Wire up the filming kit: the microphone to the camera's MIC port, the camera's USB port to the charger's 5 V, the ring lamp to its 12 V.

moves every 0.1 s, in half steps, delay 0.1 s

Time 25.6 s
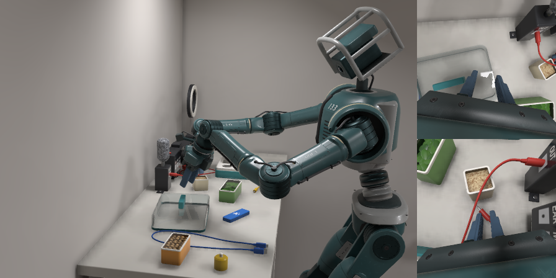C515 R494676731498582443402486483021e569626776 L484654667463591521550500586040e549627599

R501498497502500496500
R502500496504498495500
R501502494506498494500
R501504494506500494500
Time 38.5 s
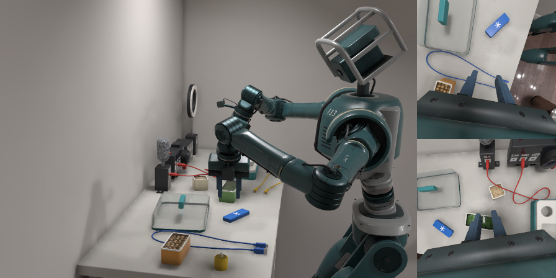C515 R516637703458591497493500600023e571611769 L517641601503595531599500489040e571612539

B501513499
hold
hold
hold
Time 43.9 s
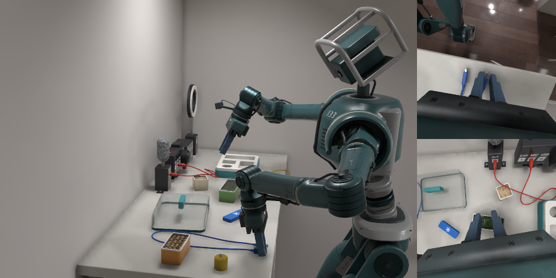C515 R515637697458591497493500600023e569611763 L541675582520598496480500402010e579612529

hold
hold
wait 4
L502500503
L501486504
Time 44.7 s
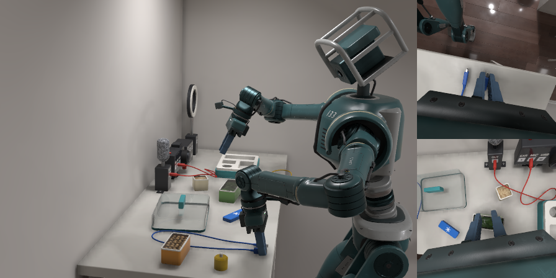C515 R515637698458591497493500600023e569611763 L541675582520598496480500402008e579612529

L498464504
L495436503
L493420504497498499500
L492420506496496498500
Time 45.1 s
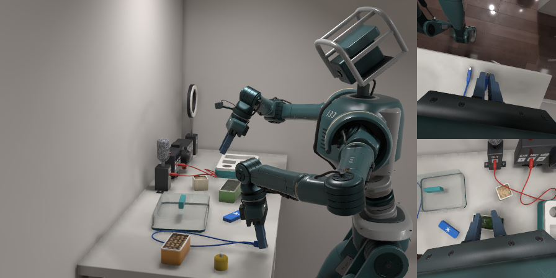C515 R515637698458591497493500600023e569611763 L541668583520598496480500402008e579610529

L493430507495492496500
L491448508491486494500
L488462511487480492500e457512522
L486478514484474491500e453504524
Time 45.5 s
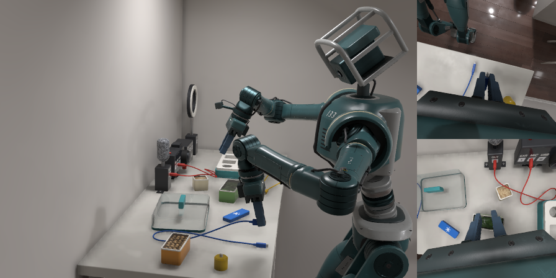C515 R515637698458591497493500600023e569611763 L540655585522597494485498401008e574612531

L484486516482470491500e453492524
L485492517481470489500e453478524
L485492517481470489500e454468525
L487492516480470492500e459464525
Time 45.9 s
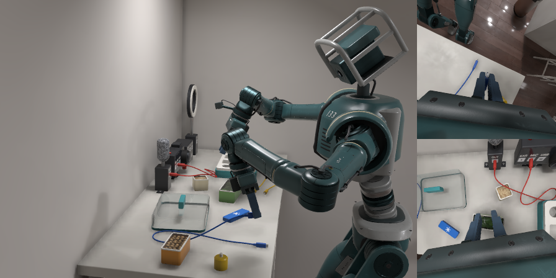C515 R515637698458591497493500600023e569611763 L536650588531594487506485401008e564610536

L487492516480470492500e462466525
L485490517482468491500e463468527
L485490517482468491500e464472529
L485490517482470491500e466476528
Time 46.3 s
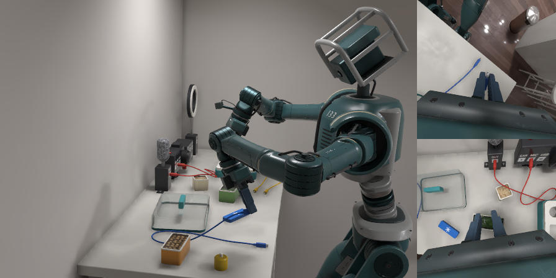C515 R515637698458591497493500600023e569611763 L533648591541589483526470408008e556603542

Re501498502 L487490516481470489500e469474530
L485492517481468489500e469474533
L486492519482468491500e474476529
L486490519482470491500e473476532
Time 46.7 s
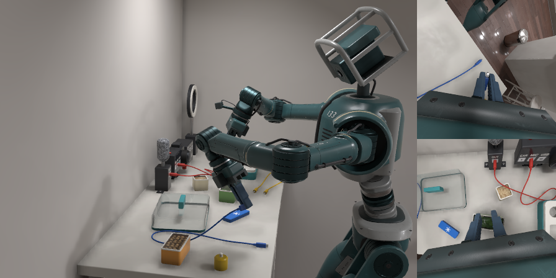C515 R515637698458591497493500600023e570611763 L530646595552583481543455421008e550598548

L486490519482470491500e477478530
L484490520481470489500e476480533
L484490520481470489500e479484530
L484492520479470490500e479482533
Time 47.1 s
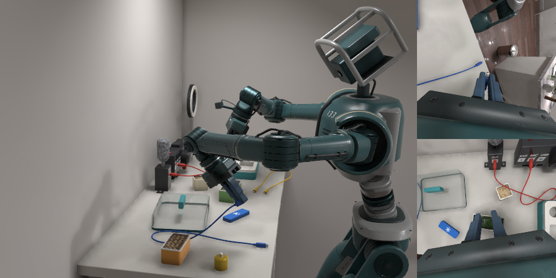C515 R515637698458591497493500600023e569610763 L527644599562576483555442439008e544593554

L484492520482470491500e482480531
L486490522483468492500e484478530
L486490522484468491500e487480528
L484490523487466492500e489478527
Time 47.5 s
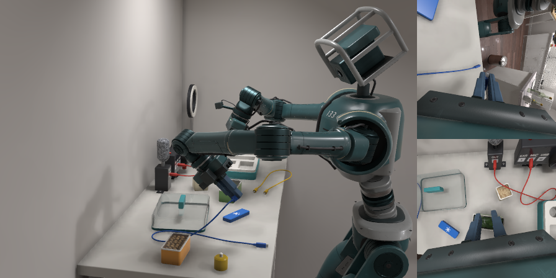C515 R515637698458591497493500600023e569610763 L524643602570570487561432458008e540589561

L482492524491466494500
L481492525493464497500
R501498497498500501505 L482492527496464498500
R499496481495504503500 L480492528499462498500
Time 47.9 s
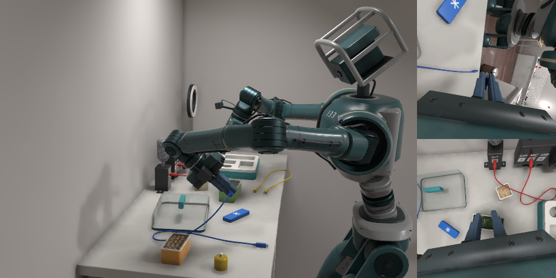C515 R515637698458591497493500600023e569611763 L521641607575566500565427480008e539587565

R502494463489510505500 L480492528499462498500
R501488437483518507500 L477492527500462500500
R502484420478522510500 L477492527500462500500
R502484412476524514500 L476492525500462500500
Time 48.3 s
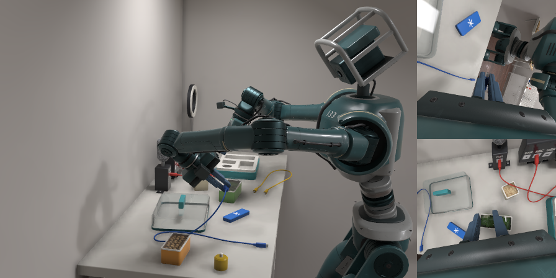C515 R515635690455589494500507600028e567611760 L516639614572566522567426501008e539588564

R501484411474524515500 L476492525500462500500e508496487
R501482411473524513500 L476492528500462500500e509490489
R502482412474524512500 L476492528500462500500
R502482412474524512500 L476492525500462500500
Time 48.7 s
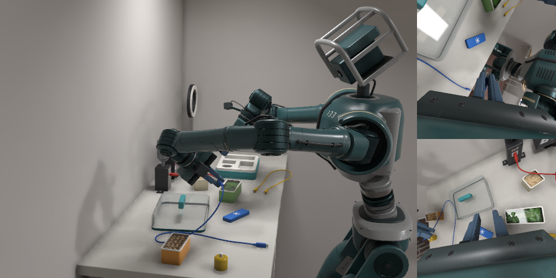C515 R515632674446583488514523596028e560613748 L512637618565566538565426517008e540587562

R502482412474524512500 L475492524500462500500
R500480413473524513500 L473492525500462500500
R500480413473524513500e480478430 L473490525500462500500
R502482412474524512500e480452434 L473490525500460500500
